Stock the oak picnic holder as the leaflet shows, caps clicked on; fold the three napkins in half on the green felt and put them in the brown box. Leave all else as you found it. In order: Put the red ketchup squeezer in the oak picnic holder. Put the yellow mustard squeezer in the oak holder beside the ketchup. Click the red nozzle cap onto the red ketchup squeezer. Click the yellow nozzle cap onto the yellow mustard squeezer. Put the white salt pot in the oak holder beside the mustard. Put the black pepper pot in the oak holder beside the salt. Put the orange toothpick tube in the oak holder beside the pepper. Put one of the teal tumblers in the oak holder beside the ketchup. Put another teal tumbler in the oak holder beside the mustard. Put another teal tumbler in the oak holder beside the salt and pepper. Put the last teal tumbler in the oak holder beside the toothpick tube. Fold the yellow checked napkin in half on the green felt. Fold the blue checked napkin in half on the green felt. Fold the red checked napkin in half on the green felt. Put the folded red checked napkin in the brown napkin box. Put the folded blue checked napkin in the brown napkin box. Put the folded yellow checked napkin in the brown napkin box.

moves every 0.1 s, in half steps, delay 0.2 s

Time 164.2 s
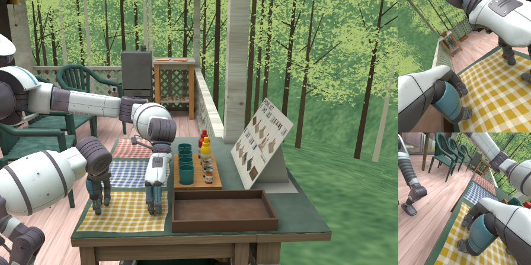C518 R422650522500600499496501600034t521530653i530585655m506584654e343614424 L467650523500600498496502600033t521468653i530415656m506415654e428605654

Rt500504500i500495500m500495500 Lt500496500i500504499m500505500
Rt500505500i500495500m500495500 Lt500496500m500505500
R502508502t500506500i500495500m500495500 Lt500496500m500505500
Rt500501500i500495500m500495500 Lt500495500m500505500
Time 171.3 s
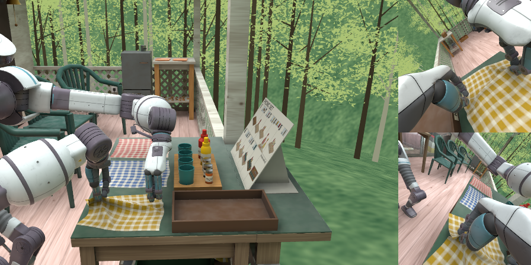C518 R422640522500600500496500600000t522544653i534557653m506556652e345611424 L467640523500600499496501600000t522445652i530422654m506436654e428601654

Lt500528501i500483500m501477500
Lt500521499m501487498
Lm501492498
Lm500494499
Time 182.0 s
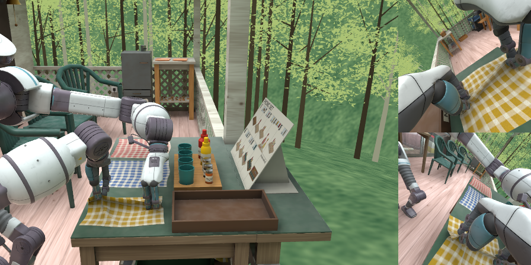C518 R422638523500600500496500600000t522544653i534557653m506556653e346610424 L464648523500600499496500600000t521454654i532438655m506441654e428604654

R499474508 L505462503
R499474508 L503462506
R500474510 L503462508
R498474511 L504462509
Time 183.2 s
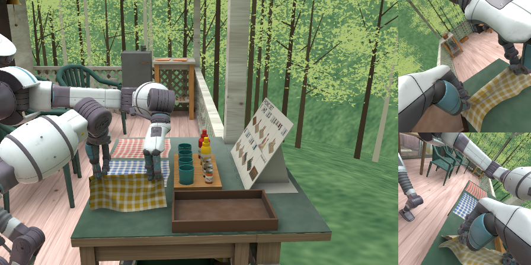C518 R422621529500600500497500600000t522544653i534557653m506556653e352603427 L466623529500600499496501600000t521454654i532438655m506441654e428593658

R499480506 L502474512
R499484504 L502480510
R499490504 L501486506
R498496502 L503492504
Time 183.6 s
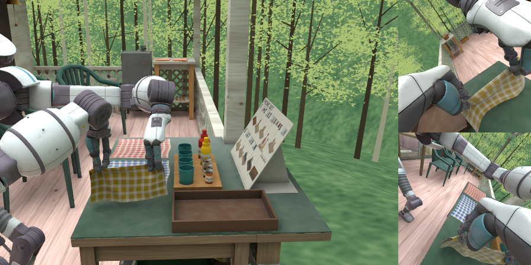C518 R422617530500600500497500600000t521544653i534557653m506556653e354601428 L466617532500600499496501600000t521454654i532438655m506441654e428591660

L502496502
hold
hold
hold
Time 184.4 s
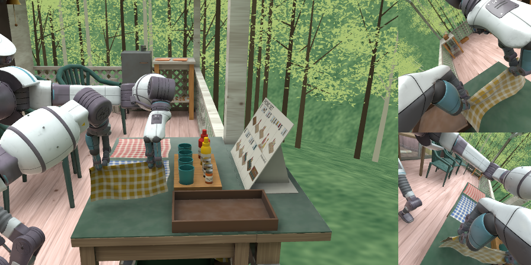C518 R421616531500600500497500600000t521544653i534557653m506556653e355601428 L466616532500600499496501600000t521454654i532438655m506441654e428590660

hold
hold
hold
hold
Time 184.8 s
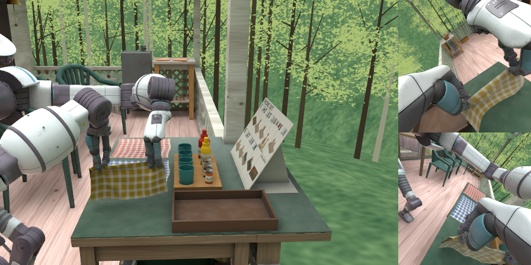C518 R421616531500600500497500600000t521544653i534557653m506556653e355601428 L466616532500600499496501600000t521454654i532438655m506441654e428590660

hold
hold
hold
hold
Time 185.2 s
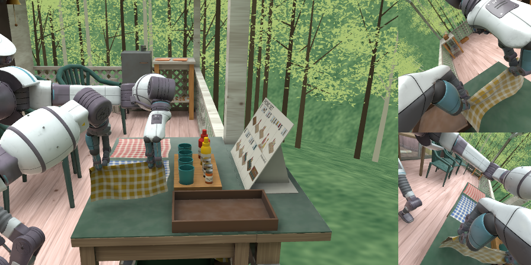C518 R421616531500600500497500600000t521544653i534557653m506556653e355601428 L466616532500600499496501600000t521454654i532438655m506441654e428590660

hold
R500504500 L502504500e499494504
R500510498 L502508500
R499516496 L502514498
R501522494 L499522496
R503528491 L501528492
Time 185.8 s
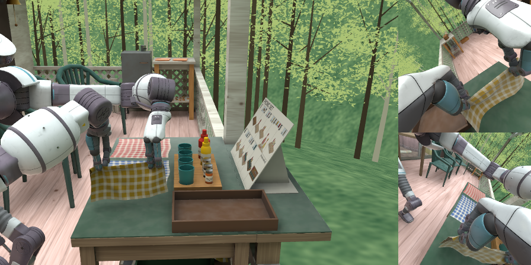C518 R422617531500600500497500600000t521544653i534557653m506556653e354601428 L466617532500600499496501600000t521454654i532438655m506441654e428590660

R501530486 L500530488
R502526479 L500528480
R501522473 L501522473
R501520469e477502486 L503520471
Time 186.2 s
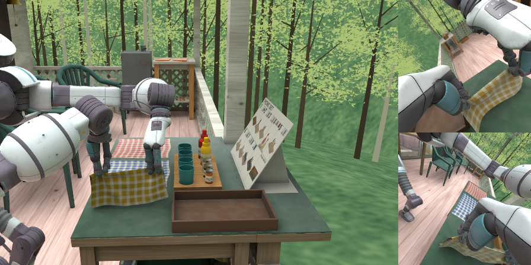C518 R422623528500600500497500600000t521544653i534557653m506556653e352604426 L465623530500600499496501600000t521454654i532438655m506441654e428593658

R501518469e479502487 L501518471
R503518471e479504487 L501518471
R501518471 L503518471500500498500
R501518471 L503520471
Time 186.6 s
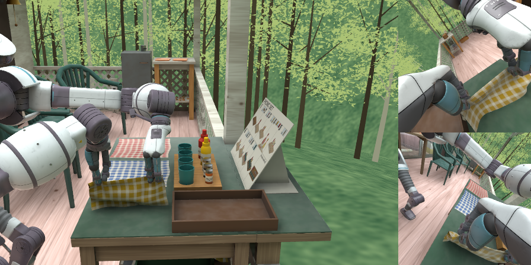C518 R422627522500600500497500600000t521544653i534557653m506556653e347605424 L466627524500600500496500600000t521454654i532438655m506441654e429595653

R501520471 L501520471
R503520471 L501520473
R501520473 L503520473e504502477
R502522475 L503522473
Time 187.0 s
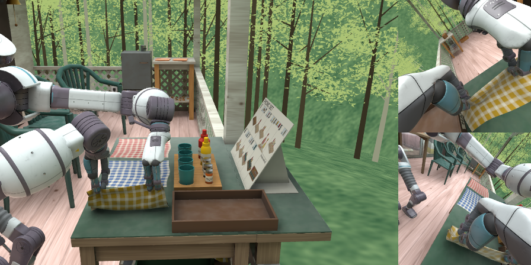C518 R423631516500600500497500600000t521544653i534557653m506556653e343607422 L466631518500600500496500600000t521454654i532438655m506441654e430597647

R501524473 L504520475
R501522473 L502524475
R501522473 L502524475
R502524475 L502522475
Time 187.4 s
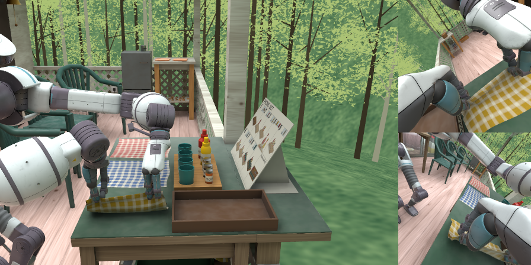C518 R423636510500600500497500600000t521544653i534557653m506556653e340609420 L467636512500600500496500600000t521454654i532438655m506441654e431598642

R502524475 L502522475
R502524475e484500493 L501522473
R499524474 L502524475
R500522476 L502524475
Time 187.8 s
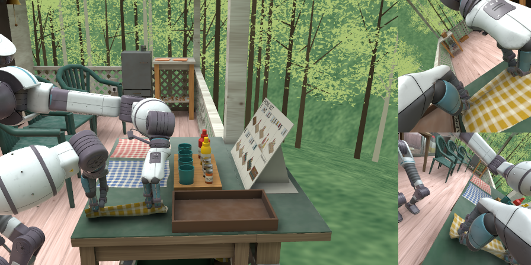C518 R424641505500600500497500600000t521544653i534557653m506556653e337610419 L467641507500600500496500600000t521454654i532438655m506441654e431601637

R502524477 L502524477
R503520481 L503520481
R501516486 L502516487
R499512492 L501512492
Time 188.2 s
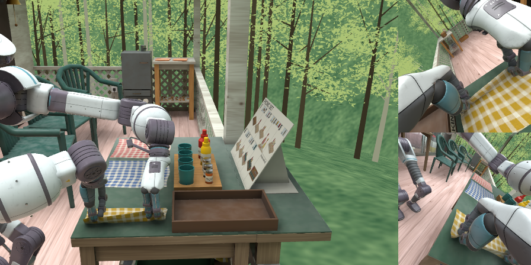C518 R424646499500600500497500600000t521544653i534557653m506556653e334611418 L467646501500600500496500600000t521454654i532438655m506441654e431603632

R499508494 L501508496
R500504498
hold
hold
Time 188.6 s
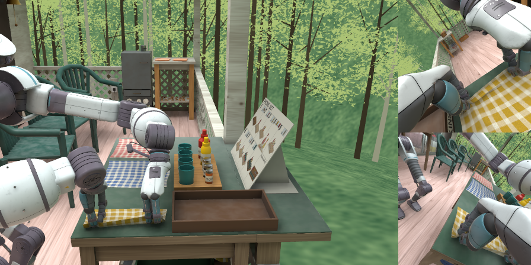C518 R424648498500600500497500600000t521544653i534557653m506556653e333612418 L468648500500600499496501600000t521454654i532438655m506441654e431604631

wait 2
R500500498t502519494i495491496m501499499 Lt504471488i497517492m501506496
Rt501507497i496503500m500510501 L500500498t502487494i498502498m500494499
Rt500494500i498519501m500522502 Lt501506499i499485500m500481501
Rt502489501i500522502 Lt501514500i499486499m500483501
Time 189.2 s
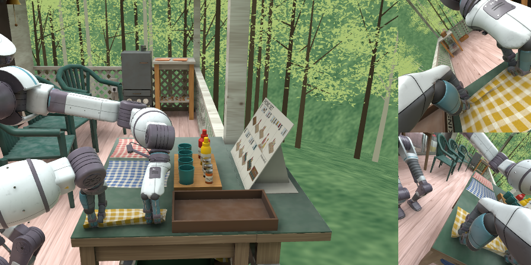C518 R424648498500600500497500600000t520544652i530559654m506559653e333612418 L468648500500600499496501600000t520453653i530436655m506439653e431604631

Rt501487502i500522501m500514501 Lt501518501i499480499m500483501
Rt500493501i500512499m500508500 Lt500510501i500489500
Ri500504499m500505500 Lt500503500m500495500
hold
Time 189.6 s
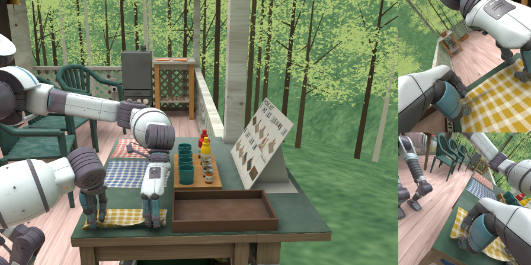C518 R424648498500600500497500600028t521533653i530583655m506580654e333612418 L468648500500600499496501600030t521468653i529417654m506418654e431604631

Lt500499500i500501500
hold
R500500498
R499500496 L501500496
R501500494 L501500494e503492493
R501500492 L501500492
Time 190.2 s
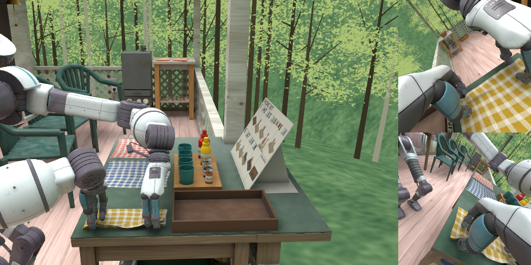C518 R424648497500600500497500600030t521532653i530584655m506583655e333612418 L468648499500600499496501600030t521467653i530417654m506416654e431604631

R501500492 L501500492
R501500494 L501500492
R501500492 L501500492
R502500487 L500500488
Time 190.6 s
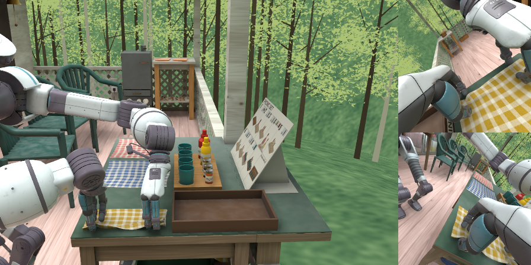C518 R424649496500600500497500600030t521532653i530584655m506583655e332612418 L468648498500600499496501600030t521467653i530417654m506416654e431603629

R501500484 L499500484
R501500484 L501500484
R501500484 L503498483
R501498484e493490495 L501496482
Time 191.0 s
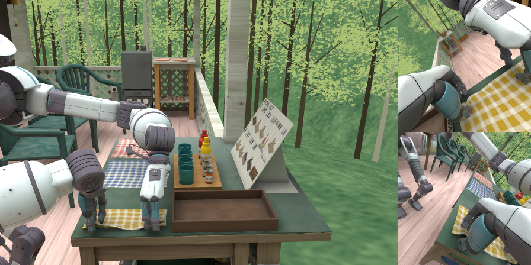C518 R425648493500600500497500600030t521532653i530584655m506583655e331611417 L468648495500600499496501600030t521467653i530417654m506416654e431603626

R501494484 L501494484
R501488486 L502490487
R501482492 L501482494
R501474496 L499472496
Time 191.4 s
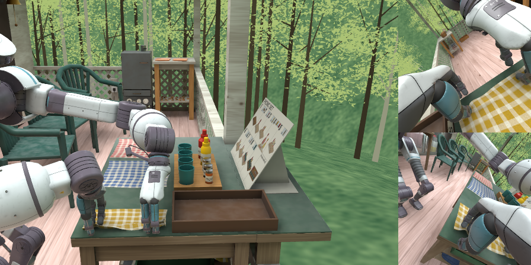C518 R425648489500600500497500600030t521532653i530584655m506583655e330610416 L468647491500600499496501600030t521467653i530417654m506416654e431603623

R500468498 L500466498
R500464500 L500466500
R500472502 L500474500
R500488502 L500486500
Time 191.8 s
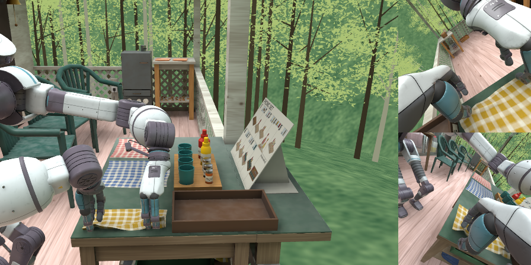C518 R425642488500600500497500600030t521532653i530584655m506583655e331608416 L468641491500600499496501600030t521467653i530417654m506416654e431600622

hold
L500500500
hold
R500500502t500497500i500503500m500503500 L501500504t500504500i500496500m500496500
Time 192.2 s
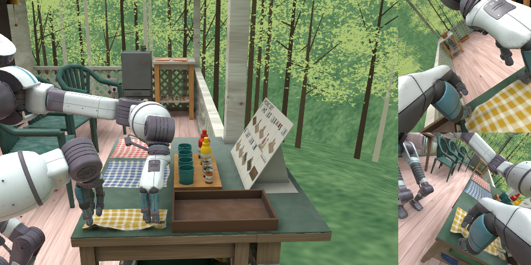C518 R425639489500600500497500600030t521532653i530584655m506583655e332607416 L468639491500600499496501600030t521467653i530417654m506416654e432599622

R499500508t500494500i500506500m500507500 L499500508t500508500i500492500m500493500e502494510
R499500518t500491500i500509500m500510500 L499500516t500510500i500490500m500490500
R499498527t500491500i500509500m500509500 L499498527t500508500i500492500m500492500
R497498537e511498504 L499500539
R496498547e513498506 L498500545
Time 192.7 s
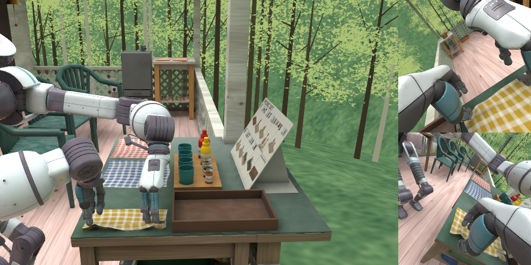C518 R425639491500600500497500600045t521526653i530591655m506591655e333608417 L468639493500600499496501600048t521476653i530408654m506408654e432598626

R496498558e520502511 L496500556
R496498566e525506514 L495498564
R495498572e529508515 L497498574
R494498578e534508518 L496498580
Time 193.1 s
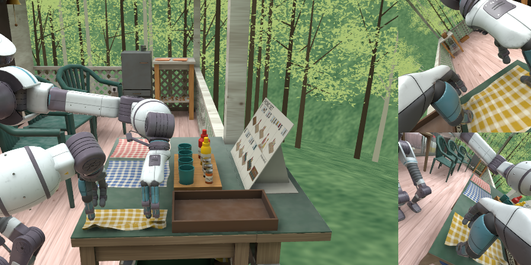C518 R424639502500600500497500600053t521521653i530595655m506595655e337608419 L467639504501600499496501600053t521479653i530405654m506405654e431599637

R495498582e536508522 L497498582
R493498585e539506523 L494496580
R493498583502500500500 L494498580
R494498580 L495500582
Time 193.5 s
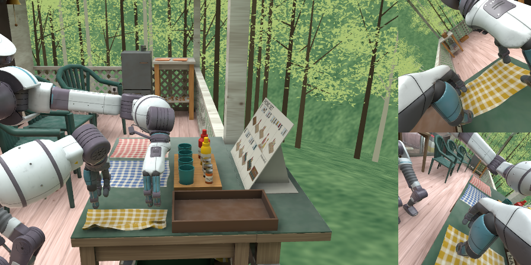C518 R423638519500600499497501600054t521521653i530595655m506595655e346609424 L467638521501600499496501600053t521479653i530405654m506405654e428600654

R495498582 L497498582e478498571
R495498584 L497498582e476494569
R493496583 L495498582e474496568
R494496580 L495498582e471498566
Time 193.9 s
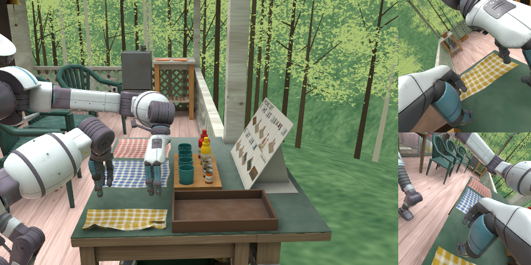C518 R421638537500600500497500600054t521521653i530595655m506595655e355611431 L465638539501600499496501600053t521479653i530405654m506405654e424600670

R492498581 L494498580e469496567
R495498582 L496498580
R495498582 L497498582
R495498582e547498546 L497498582
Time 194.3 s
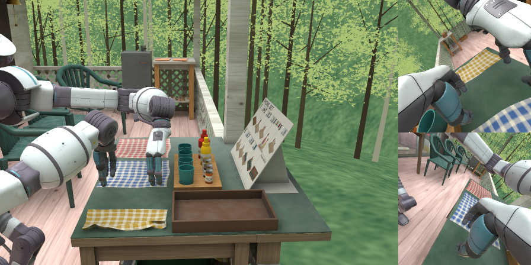C518 R420637555500600500497500600054t521521653i530595655m506595655e366612440 L464637556501600499496501600053t521479653i530405654m506405654e417599685

R493498583e545496549 L497498582
R493498583e546498553 L494498580
R495498582e545500555 L495496582500500502500
R495498582e543500557 L495498582
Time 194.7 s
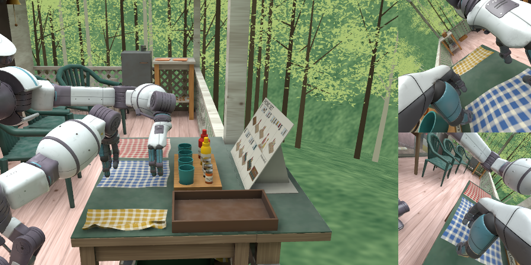C518 R419637573500600500497500600054t521521653i530595655m506595655e376612451 L463637574501600499496501600053t521479653i530405654m506405654e408599698

R494502578e539502556 L496504578
R494512570e532508551 L496514570
R496526554e519516539 L497526551
R497538531e506522521 L499538529
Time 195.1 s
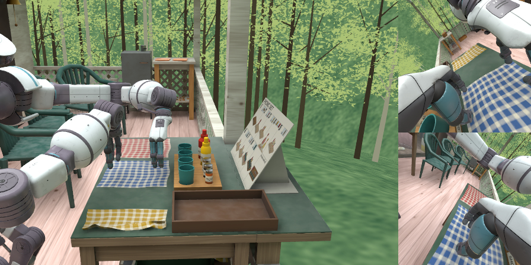C518 R417637590500600500497500600054t521521653i530595655m506595655e385612463 L462637591501600499496501600054t521479653i530405654m506405654e399598709

R498544513e497524507 L500544512
R498540502 L500538502
R500528498 L500526500
R500518498 L498518500
